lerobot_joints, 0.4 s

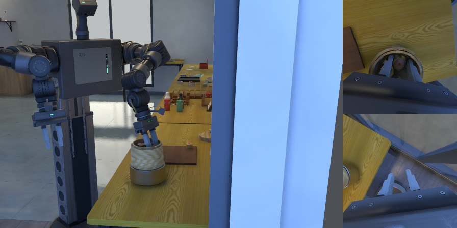R joints 115 61 -122 128 -71 -13 -17, 461 -401 968, 29 -5 -95, -17 -99 0, 34. L joints 97 -13 -118 70 -67 -3 9, 590 -37 894, 32 8 -95, 23 -97 0, 37. Torso joints 744. Camera 1577 -948 1382, -67 70 -25, 72 69 0
{"right_j1.pos": 114.7, "right_j2.pos": 61.4, "right_j3.pos": -121.5, "right_j4.pos": 127.8, "right_j5.pos": -70.6, "right_j6.pos": -13.3, "right_j7.pos": -16.9, "right_grip.pos": 31, "left_j1.pos": 96.6, "left_j2.pos": -13.4, "left_j3.pos": -118.0, "left_j4.pos": 70.4, "left_j5.pos": -66.8, "left_j6.pos": -3.0, "left_j7.pos": 8.7, "left_grip.pos": 33, "t1.pos": 744.2}

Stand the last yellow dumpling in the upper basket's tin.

{"right_j1.pos": 114.8, "right_j2.pos": 61.5, "right_j3.pos": -121.5, "right_j4.pos": 127.9, "right_j5.pos": -70.6, "right_j6.pos": -13.4, "right_j7.pos": -16.8, "right_grip.pos": 31, "left_j1.pos": 99.0, "left_j2.pos": -12.4, "left_j3.pos": -116.3, "left_j4.pos": 72.9, "left_j5.pos": -68.5, "left_j6.pos": -2.2, "left_j7.pos": 9.7, "left_grip.pos": 33, "t1.pos": 744.2}
